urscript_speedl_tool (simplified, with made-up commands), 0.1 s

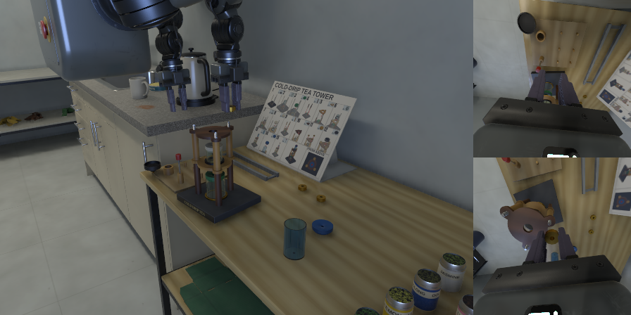R -22 260 1020, 1 100 0, 83 -1 55, 27. L -202 306 1200, 8 98 -15, 88 0 47, 28. Base. Camera 1312, -1 38 93, 100 2 0

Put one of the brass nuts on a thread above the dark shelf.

right: speedl(in_tool([0.021, -0.010, 0.080, 0.02, 0.02, -0.05]), a=5)
right: rq_move(195)
left: speedl(in_tool([0.000, 0.000, 0.000, 0.00, 0.00, 0.00]), a=5)
left: rq_move(178)
set_base([0.000, 0.000, 0.00])
